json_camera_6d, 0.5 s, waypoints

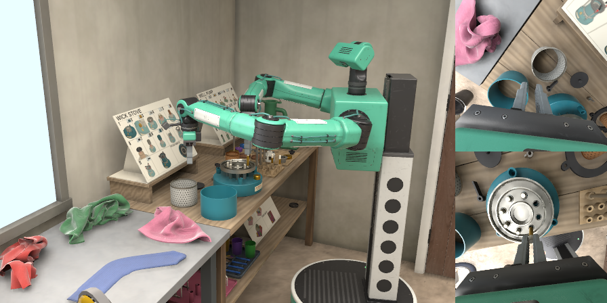R 88 -1 2060, 0 96 30, 45 -27 85, 9. L -148 32 1864, -1 95 30, -9 -30 95, 17. Base. Camera 1570, 0 -95 -30
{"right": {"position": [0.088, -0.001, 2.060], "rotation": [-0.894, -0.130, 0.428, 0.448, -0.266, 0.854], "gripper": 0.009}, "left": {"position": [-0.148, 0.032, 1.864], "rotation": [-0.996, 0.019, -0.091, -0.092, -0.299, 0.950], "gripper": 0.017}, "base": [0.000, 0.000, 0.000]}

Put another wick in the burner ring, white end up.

{"right": {"position": [0.087, 0.015, 2.066], "rotation": [-0.894, -0.130, 0.428, 0.448, -0.267, 0.854], "gripper": 0.000}, "left": {"position": [-0.148, 0.032, 1.864], "rotation": [-0.996, 0.019, -0.091, -0.092, -0.298, 0.950], "gripper": 0.017}, "base": [0.000, 0.000, 0.000]}
